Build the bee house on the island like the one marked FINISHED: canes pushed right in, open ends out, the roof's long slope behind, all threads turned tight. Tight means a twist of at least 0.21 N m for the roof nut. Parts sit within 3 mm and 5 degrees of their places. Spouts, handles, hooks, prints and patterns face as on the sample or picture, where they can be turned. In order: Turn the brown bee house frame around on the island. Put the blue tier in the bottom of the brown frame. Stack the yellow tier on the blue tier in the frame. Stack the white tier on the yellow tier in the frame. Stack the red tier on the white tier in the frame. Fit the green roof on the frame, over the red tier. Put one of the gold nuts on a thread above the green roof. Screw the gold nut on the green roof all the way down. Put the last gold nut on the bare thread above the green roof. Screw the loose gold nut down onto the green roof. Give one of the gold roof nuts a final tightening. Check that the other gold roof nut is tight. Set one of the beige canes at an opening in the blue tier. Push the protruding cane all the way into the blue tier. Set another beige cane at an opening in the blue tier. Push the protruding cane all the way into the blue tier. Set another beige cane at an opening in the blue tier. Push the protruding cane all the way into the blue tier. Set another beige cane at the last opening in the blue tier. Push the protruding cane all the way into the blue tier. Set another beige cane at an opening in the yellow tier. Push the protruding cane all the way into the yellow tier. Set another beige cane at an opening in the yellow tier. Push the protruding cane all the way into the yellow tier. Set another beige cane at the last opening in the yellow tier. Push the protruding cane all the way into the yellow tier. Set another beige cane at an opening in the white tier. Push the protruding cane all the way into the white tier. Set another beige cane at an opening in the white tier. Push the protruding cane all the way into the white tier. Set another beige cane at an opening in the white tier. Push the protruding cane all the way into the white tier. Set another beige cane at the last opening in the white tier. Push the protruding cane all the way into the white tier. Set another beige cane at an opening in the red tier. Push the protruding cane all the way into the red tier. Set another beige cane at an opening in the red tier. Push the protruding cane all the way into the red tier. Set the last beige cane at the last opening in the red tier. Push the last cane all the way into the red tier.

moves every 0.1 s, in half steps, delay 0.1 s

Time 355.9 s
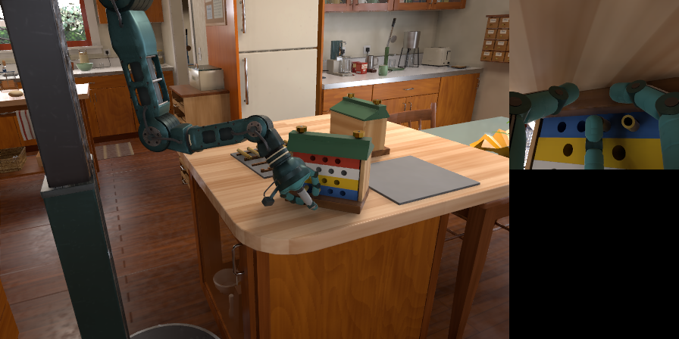C521 R538606468549580535476474594035t500474653i523513652m478513652e442559481

R496498472
R498498468
R498500472m505497499
R500500484m510494497
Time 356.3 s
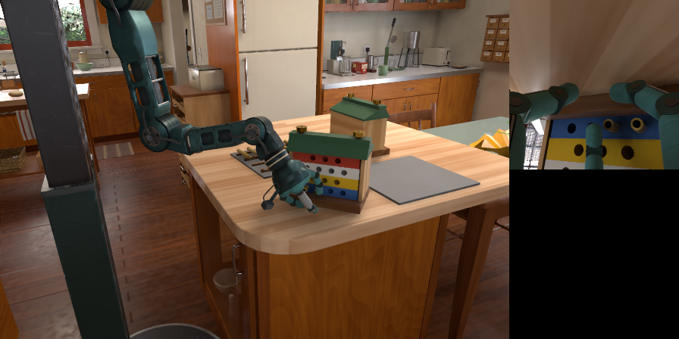C521 R538605463549580535476474593044t500474653i523513652m467519656e443559480

R500500494m511494497
hold
hold
R492498492500502500500t500497500i502501501m498501500
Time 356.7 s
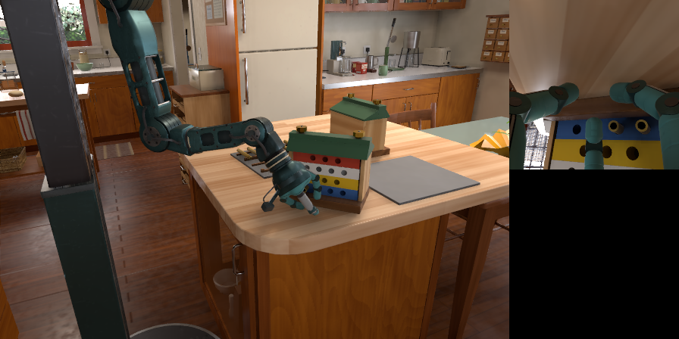C521 R538605462549580535476474594036t500474653i523513652m477513653e443559480

R480498484502504500500t500496500i503502501
R466496494504512502500
R456490516508522504500i502501500
R439488549514532506500
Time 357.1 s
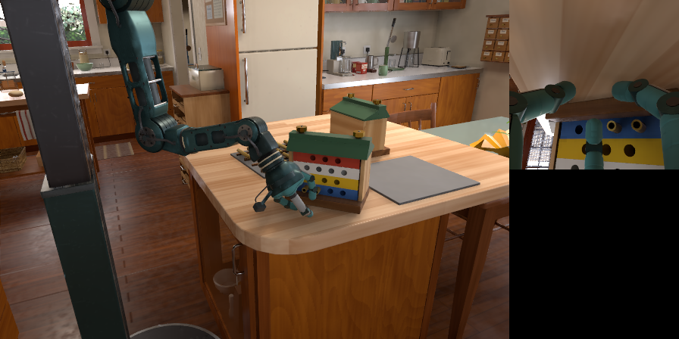C521 R531604461551579533485471594043t500470653i526515653m475515653e437559481

R429488577520542508500
R425488593526548508500
R431490601530552508500
R451494605532552508500
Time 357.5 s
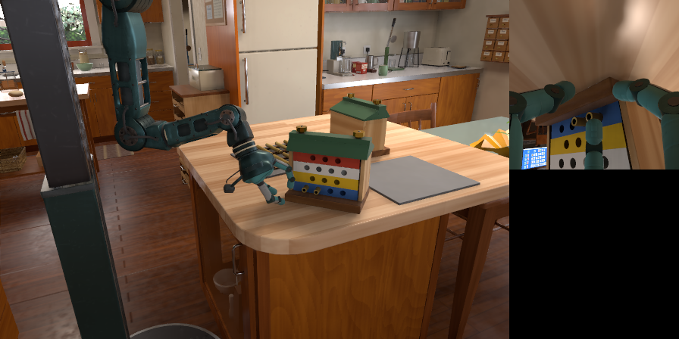C521 R516601480558577527520454587043t500470653i526515653m474515653e421559484

R473496610534554510500
R501494614536554514500
R525494618536556516500
R541494620538556516500
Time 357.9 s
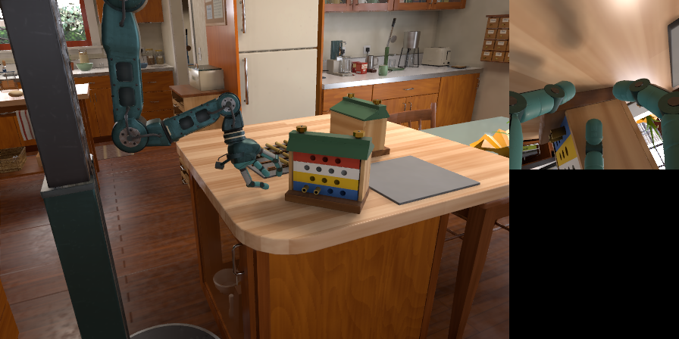C521 R515600503562576521555440558043t500470653i526515653m474515653e428560482

R547492619538558516500
R551488613536558518500
R551486609534558520500
R549484605530558524500
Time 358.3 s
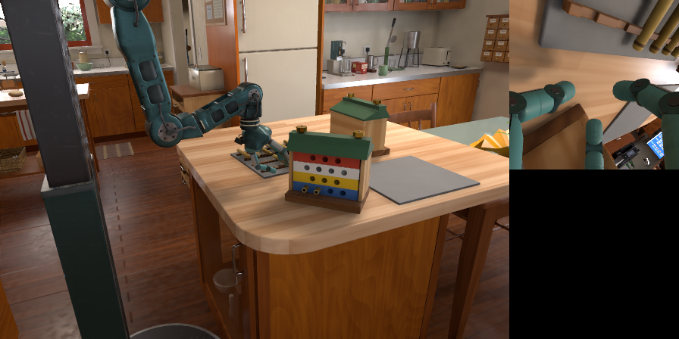C521 R525598527560579513579439511043t500470653i526515653m474515653e448558492

R545482598526558528500
R539482592518558534500
R531484586510556538500
R523488576502550540500
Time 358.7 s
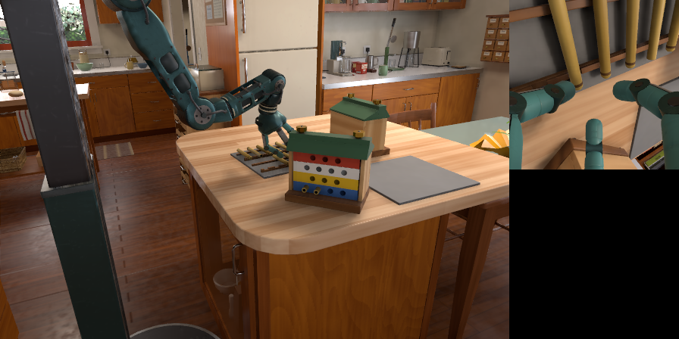C521 R532595547542591500586460468043t500470653i526515653m474515653e468548506

R517496562496544538500
R512510542494534528500
R506524526496522518500
R502528512498510510500
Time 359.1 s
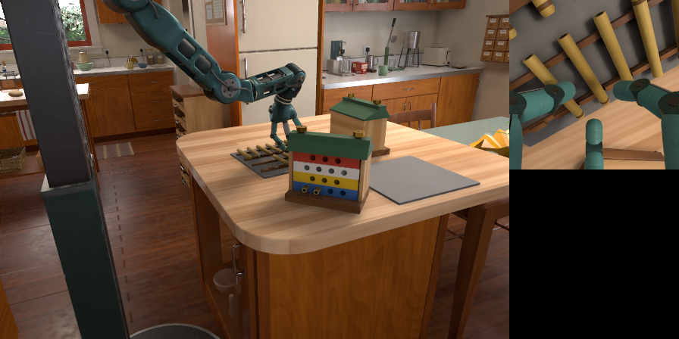C521 R535597557520597488582477447043t500470653i526515653m474515653e483534517

R500520504
R498510500
R498504498500500500500
hold
